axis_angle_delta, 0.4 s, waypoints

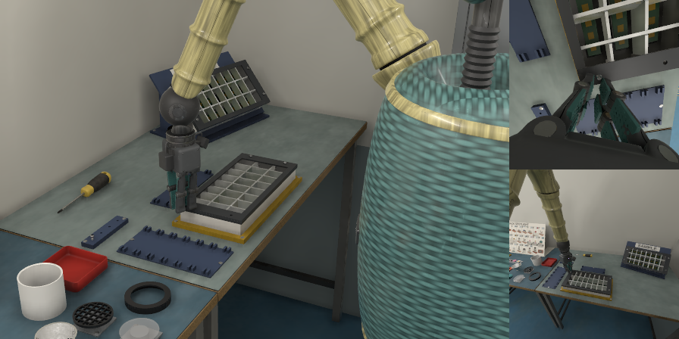R 606 -310 71, -1 0 -100, -74 67 0, 13. Base. Camera 185 1009 790, 17 -89 -42, -98 -20 2

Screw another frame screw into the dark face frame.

position: -0.7 -0.6 0.1; rotation: 0.79 -0.62 -0.02 1.9; gripper: 1.7
base: 0.0 0.0 0.0
